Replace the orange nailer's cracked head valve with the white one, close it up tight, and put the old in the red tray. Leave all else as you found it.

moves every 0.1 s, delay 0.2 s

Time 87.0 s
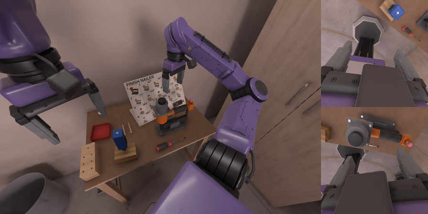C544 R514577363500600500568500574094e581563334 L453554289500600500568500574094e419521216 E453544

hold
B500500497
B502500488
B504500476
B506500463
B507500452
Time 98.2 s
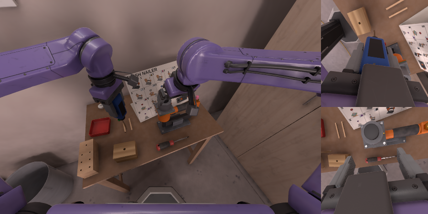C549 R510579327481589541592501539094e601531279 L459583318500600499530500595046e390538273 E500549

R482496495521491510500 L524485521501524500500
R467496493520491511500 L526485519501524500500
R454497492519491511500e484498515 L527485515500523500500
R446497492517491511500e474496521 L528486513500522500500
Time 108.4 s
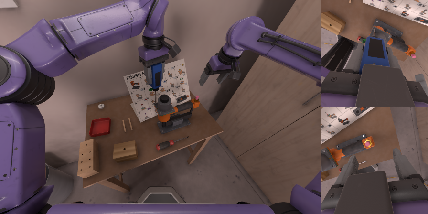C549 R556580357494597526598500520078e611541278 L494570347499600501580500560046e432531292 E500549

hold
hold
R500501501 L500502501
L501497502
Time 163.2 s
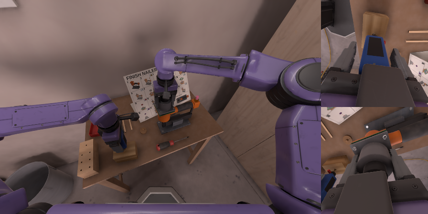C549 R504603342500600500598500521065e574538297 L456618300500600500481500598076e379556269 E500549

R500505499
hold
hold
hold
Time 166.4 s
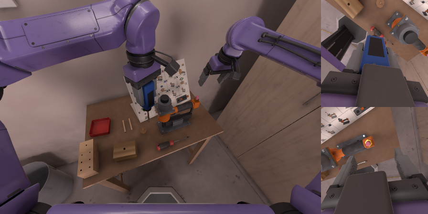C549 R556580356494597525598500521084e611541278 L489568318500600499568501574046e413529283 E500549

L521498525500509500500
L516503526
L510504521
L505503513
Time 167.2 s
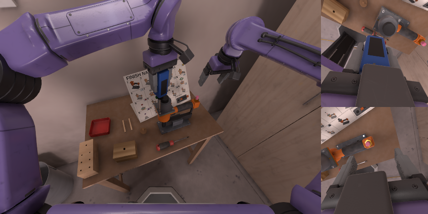C549 R556580356495597525598500520084e611541277 L499567331500600500580501560046e429528288 E500549

L500500500
L500502500500500499500
L500505500499500498500
L500506499
L499505499
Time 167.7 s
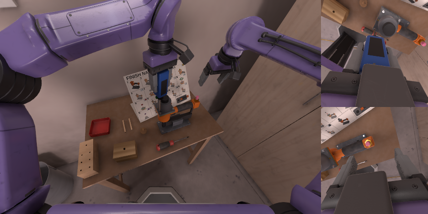C549 R556580356494597525598500521084e611541277 L499567331500600500580500560046e429528288 E500549

L500504499
L500504500
L500506500
L500507500
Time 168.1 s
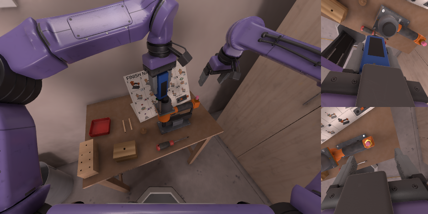C549 R556580356495597525598500520084e611541278 L499569331502600499580499560046e427529289 E500549

L500508500
L500509501
hold
hold
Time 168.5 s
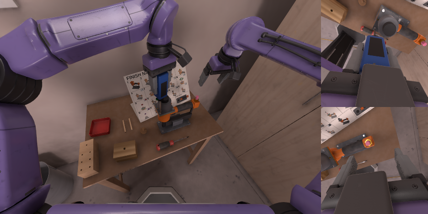C549 R556580356495597526598500521084e611541278 L499569331502600500580499560046e427529290 E500549

hold
hold
hold
hold
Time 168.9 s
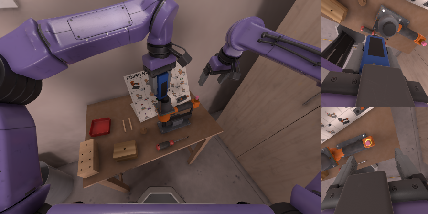C549 R556580356495597526598500521084e611541278 L499569331502600500580499560046e427530290 E500549

hold
L500509501
hold
hold
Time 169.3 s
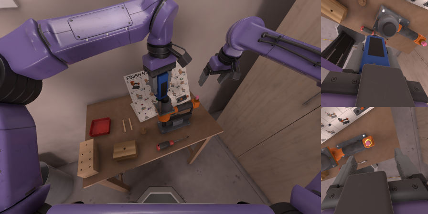C549 R556580356495597526598500520084e611541278 L499570331502600499580499560046e427530290 E500549

hold
hold
hold
L500509501
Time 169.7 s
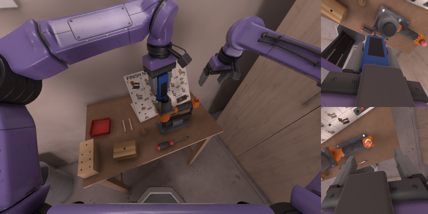C549 R556580356495597526598500520084e611541278 L499570331502600500580499560046e427530290 E500549

hold
hold
hold
hold
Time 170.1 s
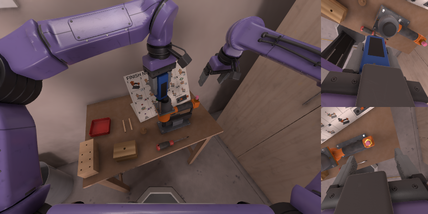C549 R556580356495597526598500521084e611541278 L499570331502600500580499560046e427530290 E500549

L500509501
hold
hold
hold
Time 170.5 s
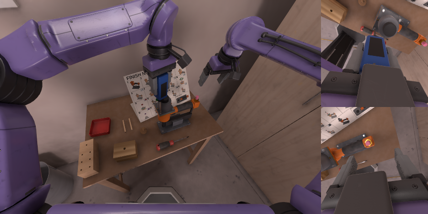C549 R556580356495597526598500520084e611541278 L499570331502600500580499560046e427530290 E500549

hold
L500508501499501500500
hold
hold
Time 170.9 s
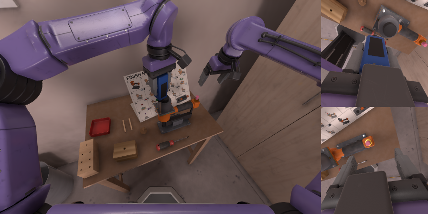C549 R556580356495597525598500520084e611541278 L499571331502600500580499561046e427530290 E500549

hold
hold
hold
hold
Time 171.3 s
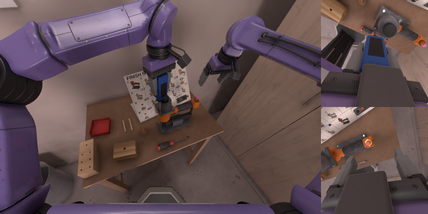C549 R556580356495597526598500521084e611541278 L499571331503600499579498562046e427530290 E500549

hold
L501503501500502501500
L501498501499500501500
L501496501499499500500
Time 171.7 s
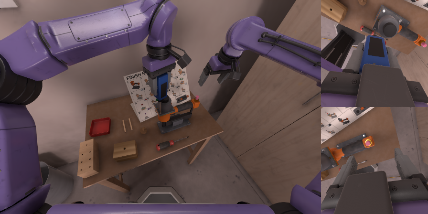C549 R556580356495597526598500520084e611541278 L499571331502600499579499561046e427530290 E500549

L500495500500498500500
R500500500 L500493499500497500500
L500491498501497500500
L504490497501499500500
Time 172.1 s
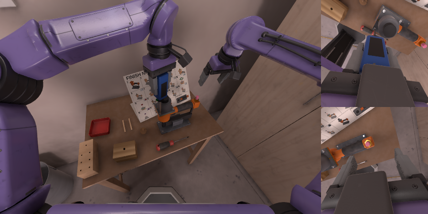C549 R556580356494597525598500520084e611541277 L499570330502600498578500563046e427530289 E500549

L510490497500501500500
L523491498500504500500
L534492500500505500500
L541495510
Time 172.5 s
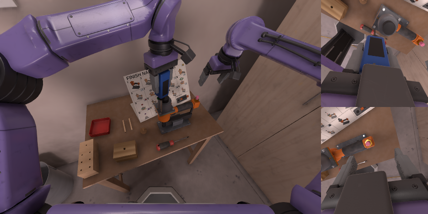C549 R556580356495597525598500521084e611541278 L501567330502600499577499563046e429529289 E500549

L540497523
L529499537
L515501546
L499501546
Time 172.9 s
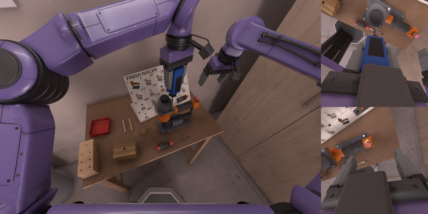C549 R556580356495597525598500520084e611541278 L513565334501600498580500560046e442529290 E500549

L486502540
L479502529
L478503519
L484502511
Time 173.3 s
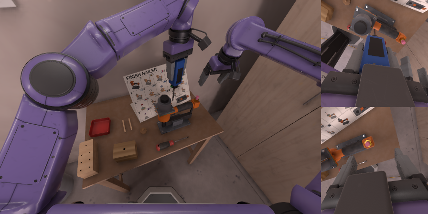C549 R556580356495597525598500520084e611541277 L514566348502600498580500560046e456534291 E500549

L491501505
hold
hold
hold
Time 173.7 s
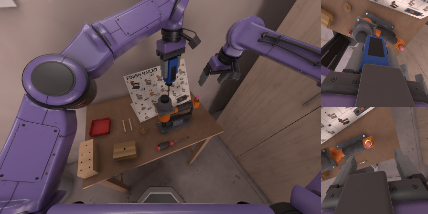C549 R556580356495597525598500521084e611541277 L509567352502600499580499560046e454535292 E500549

hold
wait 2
L500502499
L500505499
L499506499
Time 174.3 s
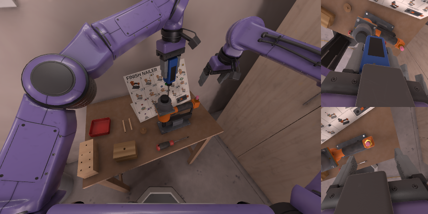C549 R556580356495597525598500520084e611541277 L509567352502600499580499560046e454535292 E500549

L499505499
L499504499
L500505499
L500506500
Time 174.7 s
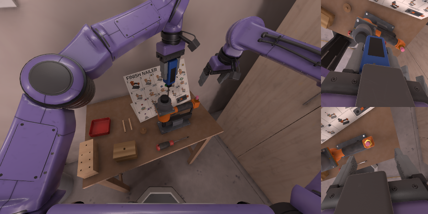C549 R556580356494597525598500521084e611541277 L509569352502600499580499560046e452535293 E500549

L500507500499501500500
L500508501
L501509501
hold
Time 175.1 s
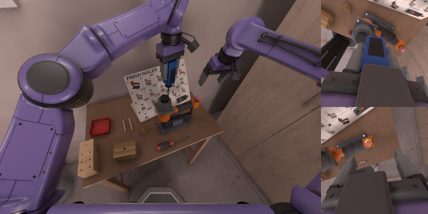C549 R556580356495597526598500521084e611541278 L509569352502600500580499560046e451535294 E500549

hold
hold
hold
hold
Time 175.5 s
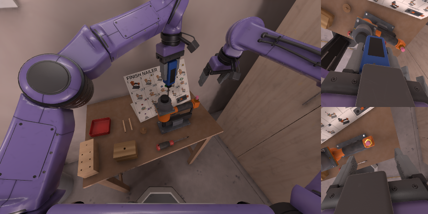C549 R556580356495597526598500521084e611541278 L509570352502600500580499560046e452535294 E500549

L501509501
hold
hold
L501509501
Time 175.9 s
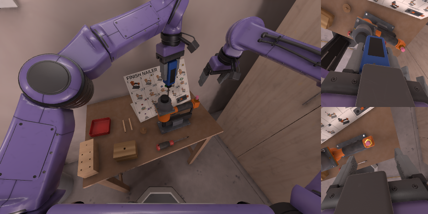C549 R556580356495597526598500520084e611541278 L509570352502600500580499560046e452535294 E500549

hold
hold
L501509501
hold
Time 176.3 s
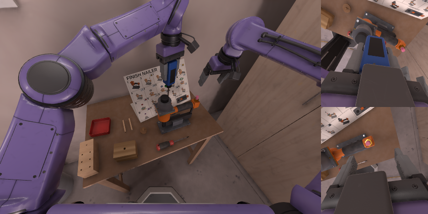C549 R556580356495597526598500520084e611541278 L509570352502600500580499560046e451535294 E500549

L501510501
hold
L501509501
hold
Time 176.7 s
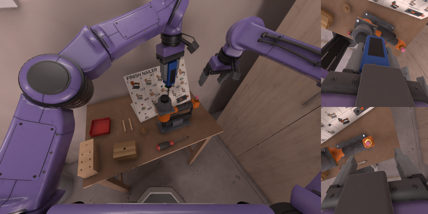C549 R556580356495597526598500521084e611541278 L509570352502600500580499560046e451535294 E500549

L501509501
hold
hold
L501509501
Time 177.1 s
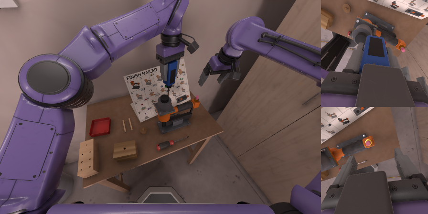C549 R556580356495597526598500521084e611541278 L509570352502600500580499560046e451535294 E500549

hold
L500508501
hold
hold
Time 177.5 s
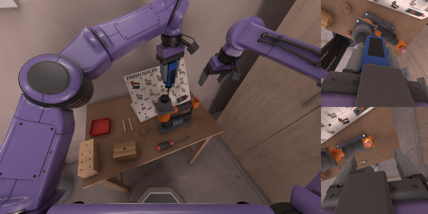C549 R556580356495597526598500520084e611541278 L509571352502600500580499560046e451536294 E500549

hold
L501508501499501500500
hold
L502509500
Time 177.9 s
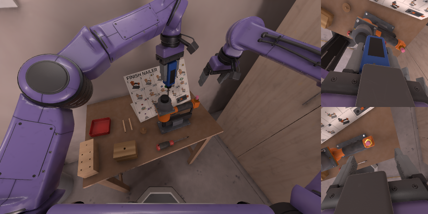C549 R556580356495597526598500521084e611541278 L509571352502600499579498561046e451536294 E500549

hold
hold
hold
hold
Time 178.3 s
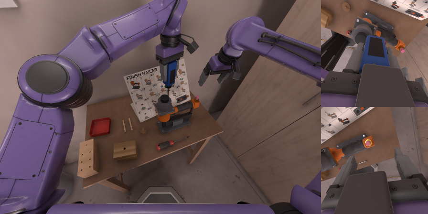C549 R556580356495597526598500521084e611541278 L508571352503600499579498562046e451536294 E500549

L501504501499502500500
L501499501499501500500
L501497501499499500500
L501496500499498500500
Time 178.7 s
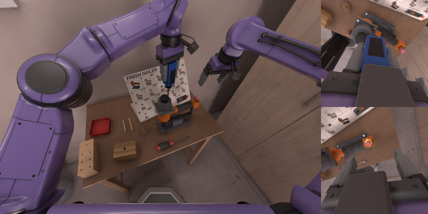C549 R556580356495597526598500521084e611541278 L509571352502600500579498561046e451535294 E500549

L501494500500497500500
L501492499
L503489497
L507488494500501499500
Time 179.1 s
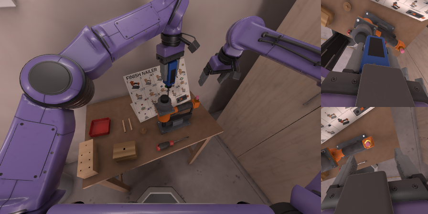C549 R556580356494597525598500520084e611541277 L509570352501600498577500563046e452535293 E500549

L515490487500503500500
L522492479500505500500
L520497470
L513500466500503500500
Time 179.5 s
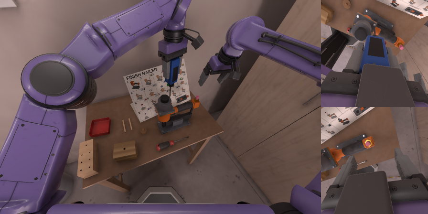C549 R556580356495597525598500520084e611541277 L512567350502600499578499562046e454535292 E500549

L502502468
L495502473
L494502483
hold
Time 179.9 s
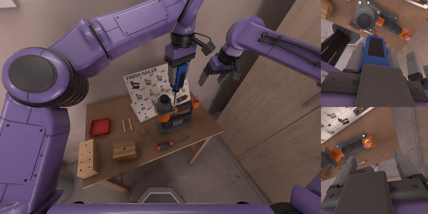C549 R556580356494597525598500521084e611541278 L516567340502600499580499560046e451532291 E500549

hold
hold
L500499499
hold
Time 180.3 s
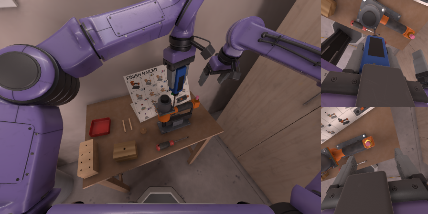C549 R556580356494597525598500520084e611541278 L515568337502600499580499560046e446531291 E500549

L499500499
L499503499
L500506499
L500506500
